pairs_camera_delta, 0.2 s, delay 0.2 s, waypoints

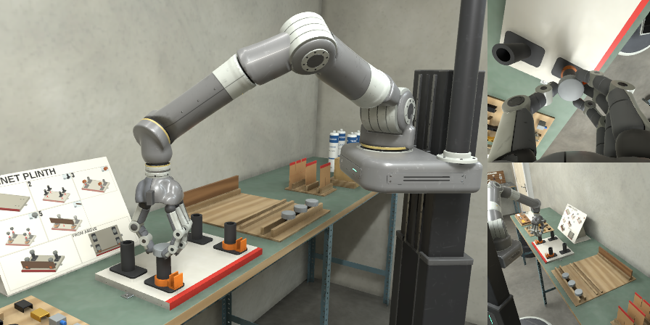R -201 202 1102, 1 98 20, 99 2 -16, 43, tips 0 -30 176, 30 20 176, 0 36 179, -30 20 176. Base. Camera 535, 1 -98 -20

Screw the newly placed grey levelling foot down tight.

position x=+2 y=+1 z=+0 rotation rx=-0.2 ry=+14.7 rz=+3.0 grip=-15 thumb thumb_x=+0 thumb_y=+9 thumb_z=-3 index index_x=+0 index_y=+3 index_z=+0 middle middle_x=+0 middle_y=-13 middle_z=-3 ring ring_x=+0 ring_y=+3 ring_z=+1 | base forward=+0 left=+0 turn_left=+0.1
